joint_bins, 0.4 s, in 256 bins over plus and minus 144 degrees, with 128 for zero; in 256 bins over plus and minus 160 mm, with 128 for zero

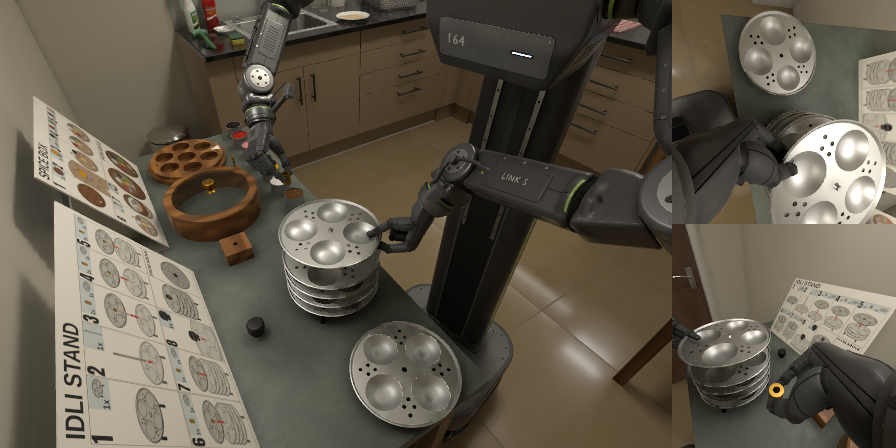R joints 16 81 -53 111 122 -22 -21, 383 -262 184, -19 54 -82, 94 34 0, 8, tips 14 22 104, 15 47 106, 5 38 53, -8 36 47, -18 35 43. L joints 64 30 -119 124 5 -61 -124, 362 -25 155, 50 -81 -30, -9 -40 91, 0, tips 15 -35 104, 17 -47 103, 6 -44 104, -9 -32 49, -18 -35 43. Torso joints 921. Base. Camera 746 297 632, -50 -55 -67, -72 69 -2

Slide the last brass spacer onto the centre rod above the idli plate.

128 128 128 128 128 128 128 0 128 128 128 128 128 128 128 128 128 128 128 128 128 128 128 121 121 132 126 128 114 136 0 128 128 128 128 128 128 128 128 128 128 128 128 128 128 128 128 128 128 128
